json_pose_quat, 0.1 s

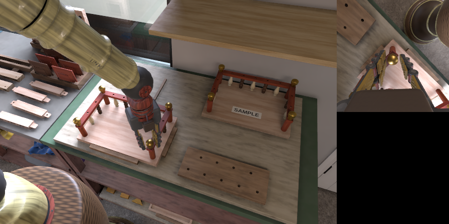R 316 -297 947, 0 0 -100, -52 85 0, 35. Camera -93 -439 1623, 62 11 -77, 11 -99 -5
{"arm": {"position": [0.316, -0.297, 0.947], "rotation": [0.002, -0.271, 0.963, -0.001], "gripper": 0.035}}

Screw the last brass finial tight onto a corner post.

{"arm": {"position": [0.316, -0.298, 0.947], "rotation": [0.002, -0.496, 0.868, 0.000]}}
